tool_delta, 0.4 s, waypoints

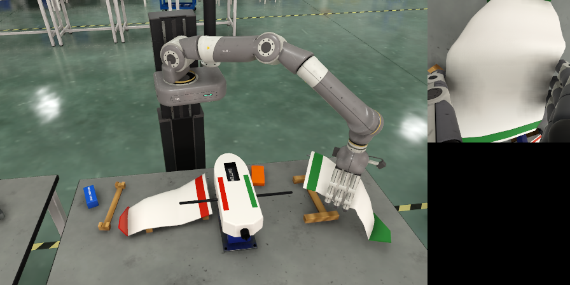R 455 830 855, -4 100 -1, -48 -3 -88, 152, tips 0 -101 171, 30 100 173, 0 100 172, -30 100 172. Base. Camera 981, -1 59 81, 100 2 0

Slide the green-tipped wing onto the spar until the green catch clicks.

R516530506500499465500t500518508i500491504m500493504r500485507 B501500501
